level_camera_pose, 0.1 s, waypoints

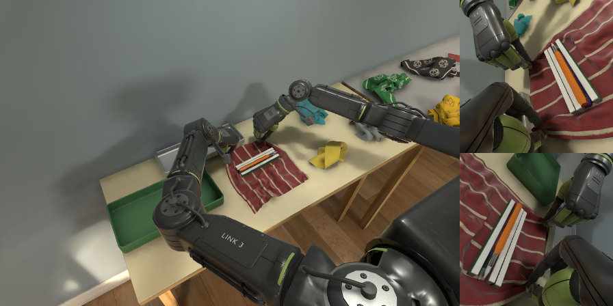R 101 696 707, -11 98 17, -91 -3 -41, 0, tips 15 39 123, 17 53 124, 7 45 63, -11 43 56, -22 42 51. L -27 697 635, -11 98 18, -77 3 -64, 0, tips 16 -40 123, 17 -54 124, 7 -45 63, -10 -43 56, -22 -42 51. Base. Camera 1515, -2 74 68, 100 2 0
R525674427489598517409497459000t500500500i500500500m500500500r500500500l500500500 L493674409489598518423503436000t500500500i500500500m500500500r500500500l500500500 B500500500

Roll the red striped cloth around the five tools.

R526672425486596523408496460000t501506498i501494498 L494673408485596524423504436000t500493498i500506498 B500499500
